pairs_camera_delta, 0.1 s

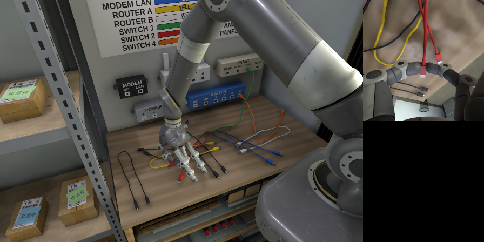R -30 167 887, 0 89 46, 75 30 -58, 7, tips 0 -16 157, 30 126 156, 0 14 160, -30 126 156. Base. Camera 711, -4 -81 -59

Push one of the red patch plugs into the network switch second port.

position x=+12 y=-18 z=-8 rotation rx=-0.3 ry=-6.1 rz=-4.4 grip=-7 thumb thumb_x=+0 thumb_y=+18 thumb_z=-12 index index_x=+0 index_y=+0 index_z=+0 middle middle_x=+0 middle_y=-31 middle_z=-23 ring ring_x=+0 ring_y=+0 ring_z=+0 | base forward=+0 left=+0 turn_left=+0.0
